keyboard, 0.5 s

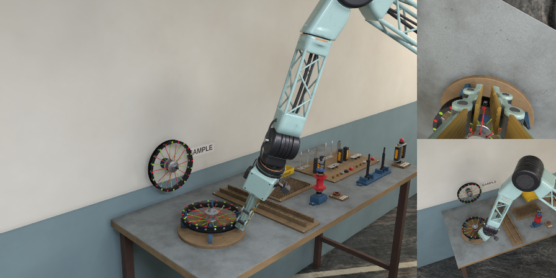R 114 664 1284, -30 91 30, -49 12 -86, 15. Base. Camera 733, 0 28 96, 100 0 0

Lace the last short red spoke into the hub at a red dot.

> d7 f1 s4 x6
